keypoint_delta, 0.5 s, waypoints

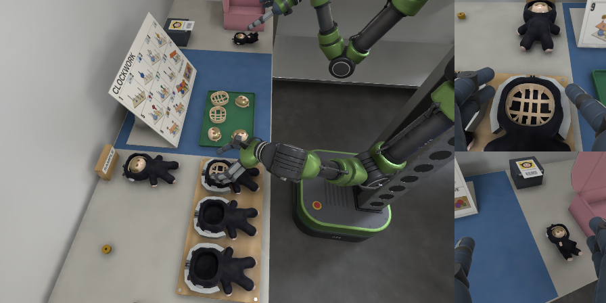R 113 556 1000, -72 57 39, 40 -13 91, 126, tips 0 -75 146, 12 74 147, -12 74 147. L -34 678 389, -83 56 0, 8 11 99, 81, tips 0 50 146, 12 -48 147, -12 -48 147. Camera 775, -1 84 54, 100 1 0

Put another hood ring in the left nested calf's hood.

R500500500500500500500500500 L499498570514495525485497542t500497500i500502500m500502500
